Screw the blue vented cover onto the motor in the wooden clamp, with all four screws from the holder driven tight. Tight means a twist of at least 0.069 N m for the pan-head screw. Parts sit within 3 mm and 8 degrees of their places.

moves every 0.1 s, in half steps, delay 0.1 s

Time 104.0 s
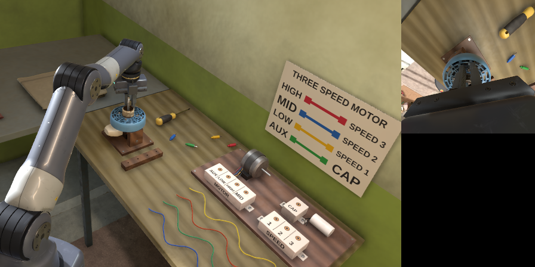C537 R458687527499600500592501538014e439616445

hold
hold
R500498497500500500487
hold
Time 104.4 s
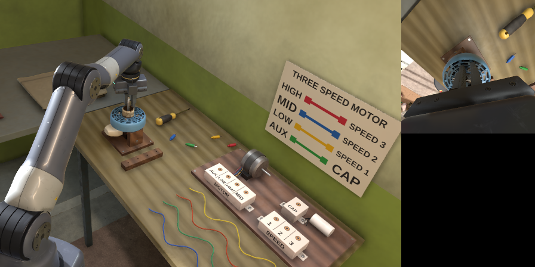C537 R458687527500600500592500539013e439615445

R500498500
hold
R500498500500502500500
R502498499500510500500
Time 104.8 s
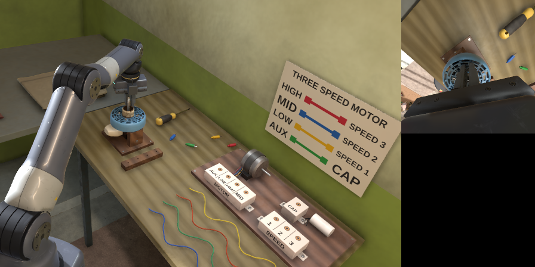C537 R458687527500600500592500539007e439616445

R502498499500518500500
R502498499501522502500
R502498499501524502500
R502498499500524500500
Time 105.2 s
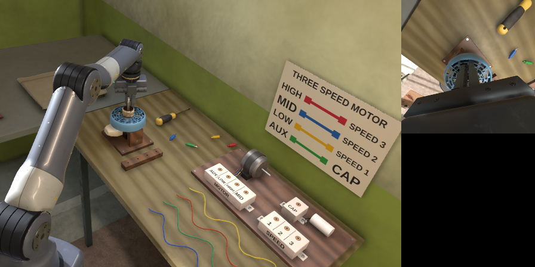C537 R459687527500600500597500526007e439616445

R502498499500524500500
R502498499502522499500
R502498499503522500500
R502498499501522502500
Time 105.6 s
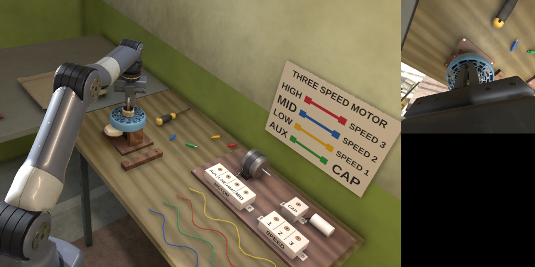C537 R459687527500600500600500508007e439616445

R502498499500522500500
R502498499500522500500
R502498499500522500500
R502498499501524502500
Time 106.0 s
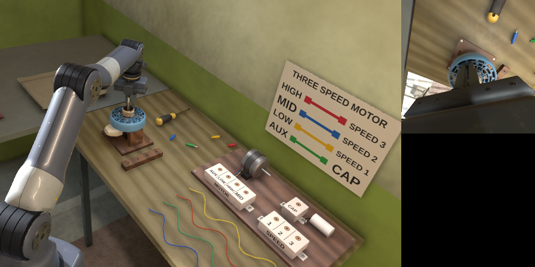C537 R459687527500600499600500491007e440616445

R502498499503524500500
R502498499502522499500
R502498499500522500500
R502498499500522500500
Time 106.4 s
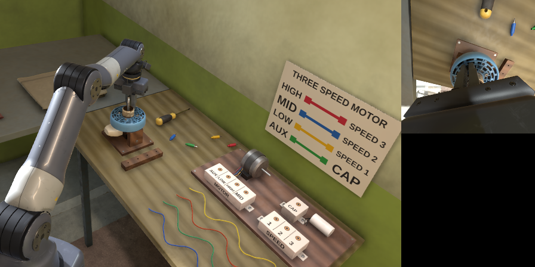C537 R459687527500600500596500474007e440616445

R502498499501522502500
R502498499503524500500
R502498499502524499500
R502498499500522500500
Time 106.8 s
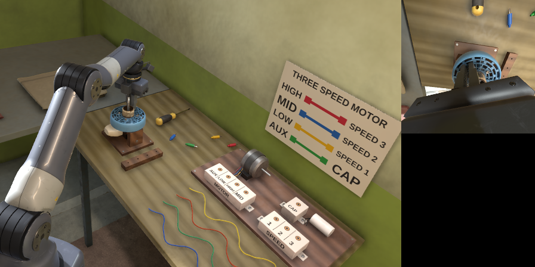C537 R460687527500600500590500457007e440616445

R502498499500522500500
R502498499501520502500
R502498499503516500500
R500498500502512499500
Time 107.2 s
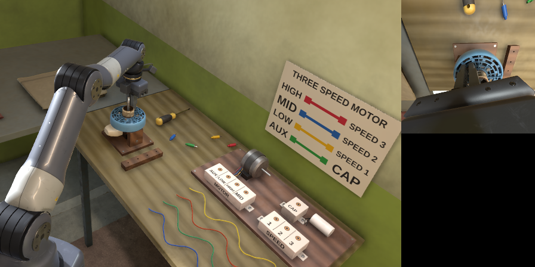C537 R460687527500600500582500443007e440616445

R500498500500508500500
hold
hold
R500498497500500500500
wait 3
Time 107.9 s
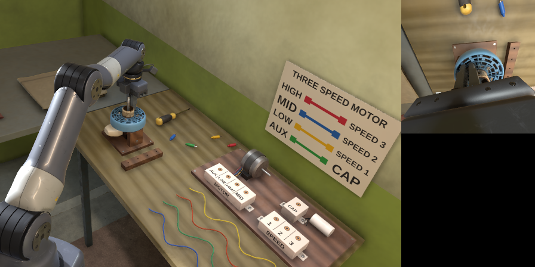C537 R460687527500600499579500439007e440616445

R499498498500500500510
R499498498500500500506
hold
hold
R502500499500498500500
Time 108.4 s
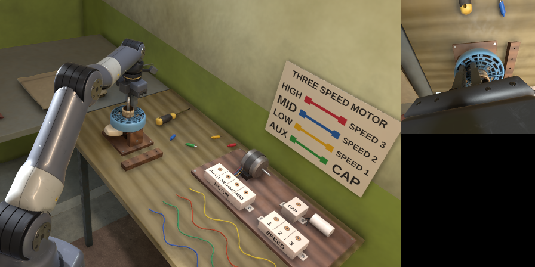C537 R460686527500600499579500439013e440616445

R500498500502474499500
R497496500502444499500
R497496500500428500500
R497498500499426498500
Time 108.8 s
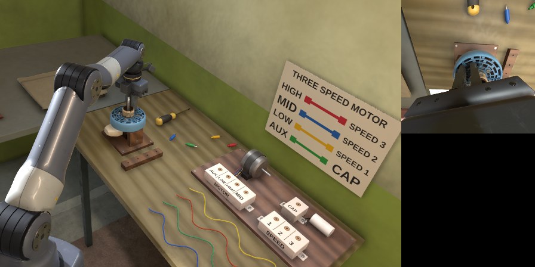C537 R460686527500600500590500457013e440616445

R497500500499430498500
R496498498500436500500
R496498498500438500500
R498498497499438498500
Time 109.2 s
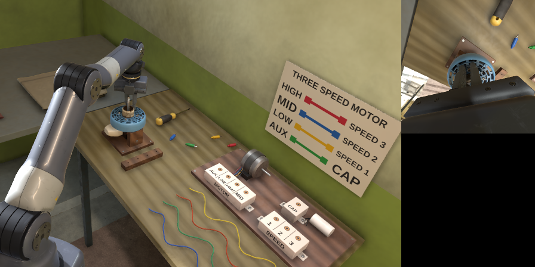C537 R459686527500600500600500503013e440616445

R498500497499458498500
hold
hold
R502498499500500500487
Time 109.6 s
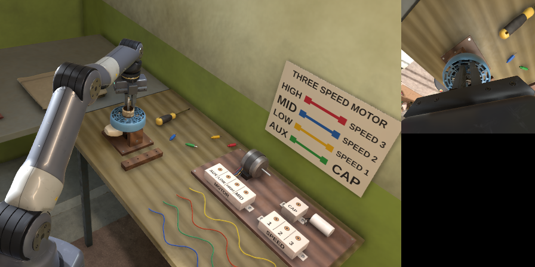C537 R458686527500600499592500539013e439616445

hold
hold
hold
R500498497502502499500
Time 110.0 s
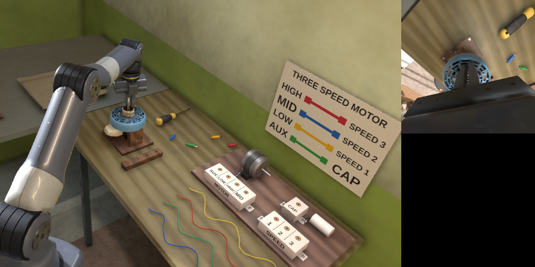C537 R458686527500600499592500539007e439616445

R502498499502508499500
R502498499501518502500
R502498499501522502500
R502498499500522500500
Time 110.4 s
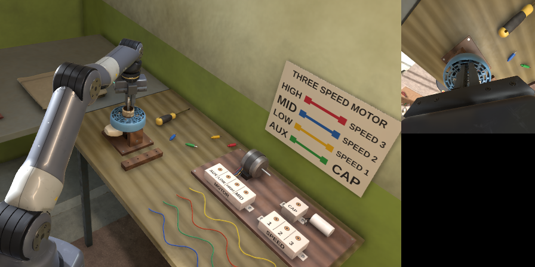C537 R458686527500600500595500533007e439616445

R502498499500522500500
R502498499502524499500
R503498498502524499500
R502498499501522502500
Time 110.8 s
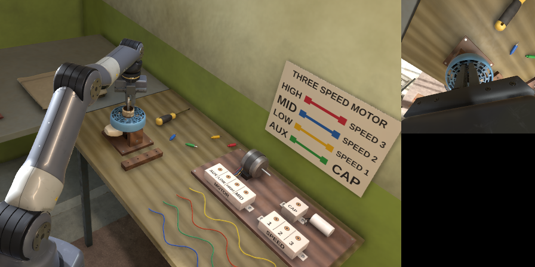C537 R459686527500600500599500515007e439616445

R502498499501522502500
R502498499500524500500
R502498499500524500500
R502498499502522499500
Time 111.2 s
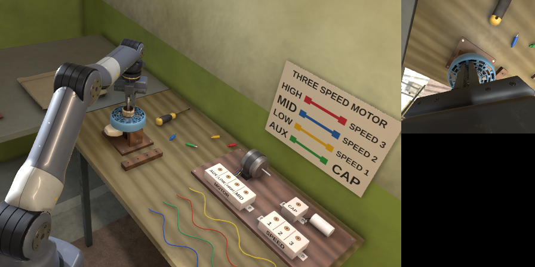C537 R459686527500600500600500498007e440616445

R500498497503518500500
R499498498500492500500
hold
hold
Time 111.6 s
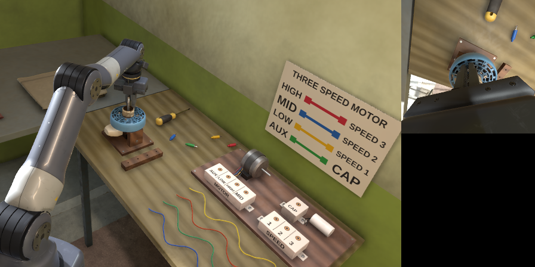C537 R459686527500600500600500491007e440616445

hold
hold
R502498499501538502500
R503498498501572502500
R503498498501560502500
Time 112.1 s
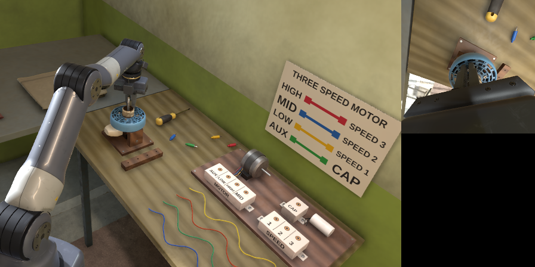C537 R459686527500600499598500482007e440616445

R502498496500532500510
R500498497500512500506
hold
hold
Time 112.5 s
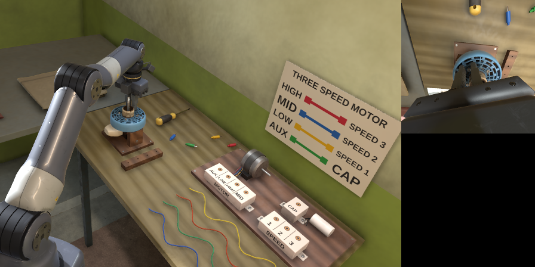C537 R460686527500600499589500454015e440616445

R500496497
R500486500500502500500
R500472503500506500500
R498460504501512502500
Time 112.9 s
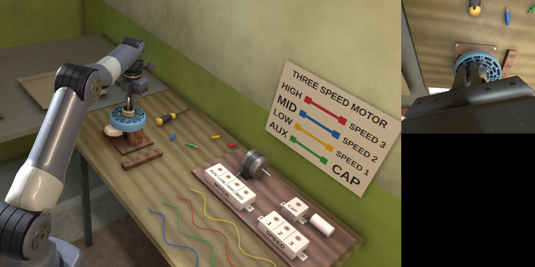C537 R460685527500600500589500454013e440616445

R494452502501518502500
R487466492500528500500
R477484482502534499500
R474494477503536500500
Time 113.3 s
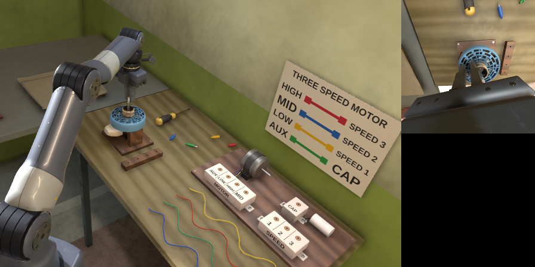C537 R458677527500600500579500439013e439616445

R474496477501536502500
R474500477498538501500
R475500476500538500500
R475500476501536502500
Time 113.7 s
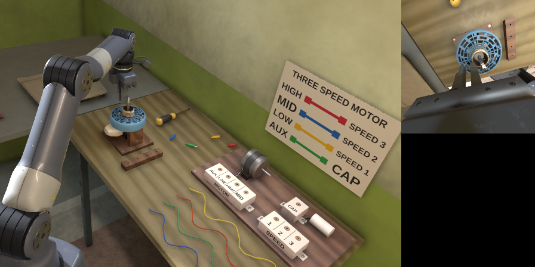C537 R452677522500600500558500419013e436609440

R476502478501536502500
R485518483500536500500
R495532486500534500500
R504536492501528502500
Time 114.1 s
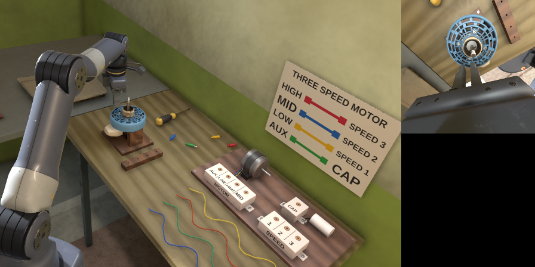C537 R448679518500600500537500407013e433605436

R508532497501520502500
R506522498500512500500
R503512498500502500500
R502504496500482500500
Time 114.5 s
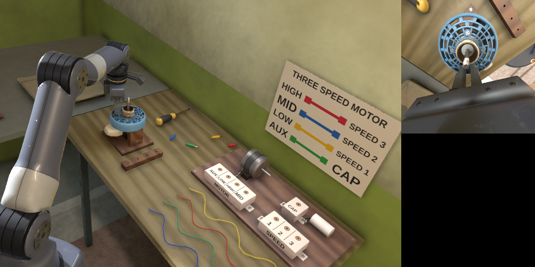C537 R449686518500600500521500402013e434606436

R502502496500464500500
R500498497500472500500
hold
R500498497500498500500
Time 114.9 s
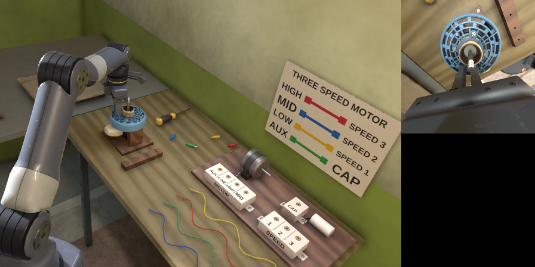C537 R449686517499600500538500407013e434606437

hold
hold
R500498500502500499487
hold
hold
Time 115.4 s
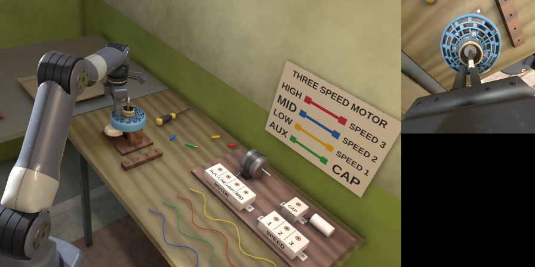C537 R449686517500600500539500408009e434606436

hold
R500498500500502500500
R498498501500510500500
R498498501501518502500
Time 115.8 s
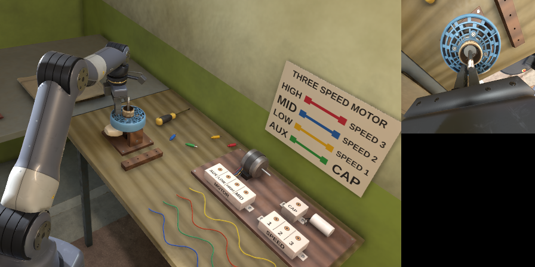C537 R449686517500600500537500407007e434606436

R498498501501516502500
R498498501501512502500
R500498497500498500500
hold
